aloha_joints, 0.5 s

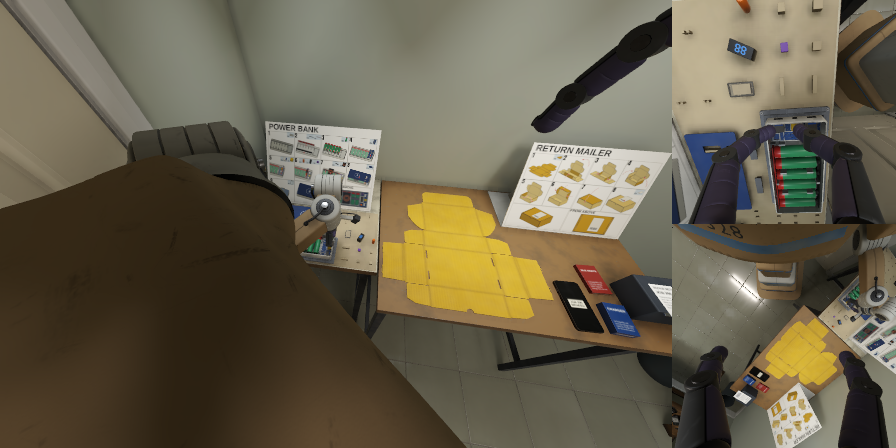R joints 161 -20 -132 58 14 95 156, 279 58 600, 0 0 -100, 0 100 0, 126, tips 0 -74 146, 0 74 147. L joints -7 9 16 109 43 -107 -6, 251 438 54, 3 0 -100, -64 -77 -2, 19, tips 0 18 146, 0 -17 147. Torso joints 674. Base. Head 60 52. Camera 51 67 684, 30 53 -79, 87 -50 0
[-0.128, 0.157, 0.276, 1.902, 0.745, -1.860, -0.104, 0.15, 0.000, 0.018, 0.146, 0.000, -0.017, 0.147, 2.817, -0.349, -2.299, 1.004, 0.253, 1.665, 2.718, 1.00, 0.000, -0.074, 0.146, 0.000, 0.074, 0.147, 0.674, 0.000, 0.000, 0.000, 1.047, 0.916]

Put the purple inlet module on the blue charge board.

[-0.117, 0.259, 0.165, 1.866, 0.942, -1.908, 0.616, 0.15, 0.000, 0.018, 0.146, 0.000, -0.017, 0.147, 2.818, -0.348, -2.299, 1.006, 0.253, 1.664, 2.718, 1.00, 0.000, -0.074, 0.146, 0.000, 0.074, 0.147, 0.674, 0.000, 0.000, 0.000, 1.047, 0.916]
